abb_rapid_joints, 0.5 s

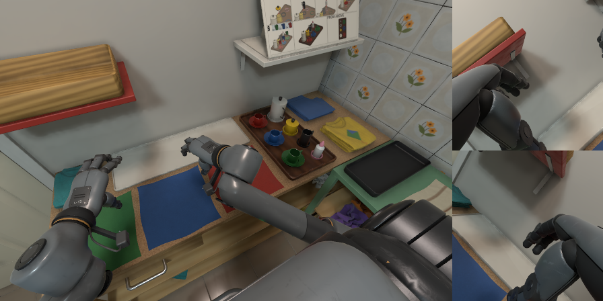R joints -6 33 -29 135 -2 -56 32, 502 -133 185, 39 12 -91, 88 25 41, 67, tips 17 5 124, 27 88 125, 6 88 125, -13 40 66. L joints 3 51 -43 136 -26 -47 66, 495 85 234, 59 -20 -78, -75 25 -62, 96, tips 17 13 122, 29 -106 123, 6 -107 125, -18 -107 121. Torso joints 667. Base. Head -28 48. Camera 120 -37 660, 59 -31 -74, -47 -88 0
T_ROB_R: MoveAbsJ [-6.4,33.1,-28.6,135.4,-2.2,-55.7,31.6], vmax, fine, tool0;
T_ROB_R: g_MoveTo 66.5;
T_ROB_R: Set_thumb [17.0,5.1,123.7];
T_ROB_R: Set_index [27.3,87.9,125.3];
T_ROB_R: Set_middle [5.6,88.4,125.0];
T_ROB_R: Set_ring [-13.1,40.5,66.3];
T_ROB_L: MoveAbsJ [2.5,51.0,-43.1,136.3,-26.2,-46.8,66.5], vmax, fine, tool0;
T_ROB_L: g_MoveTo 96.0;
T_ROB_L: Set_thumb [16.9,12.7,122.0];
T_ROB_L: Set_index [29.1,-106.0,123.5];
T_ROB_L: Set_middle [5.6,-106.9,124.6];
T_ROB_L: Set_ring [-18.0,-107.0,121.0];
Set_torso [667.1];
Set_base [0.0,0.0,0.0];
Set_head [-28.1,48.0];

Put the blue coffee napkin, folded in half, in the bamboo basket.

T_ROB_R: MoveAbsJ [-6.4,32.9,-28.8,135.4,-2.5,-55.9,31.7], vmax, fine, tool0;
T_ROB_R: Set_thumb [16.9,4.7,123.7];
T_ROB_R: Set_index [27.3,88.1,125.2];
T_ROB_R: Set_middle [5.6,88.6,125.0];
T_ROB_R: Set_ring [-13.3,40.7,66.1];
T_ROB_L: MoveAbsJ [2.4,50.6,-43.2,136.3,-26.6,-47.3,66.5], vmax, fine, tool0;
T_ROB_L: Set_thumb [16.8,12.6,122.0];
Set_base [0.0,0.0,-5.2];
Set_head [-28.0,48.0];
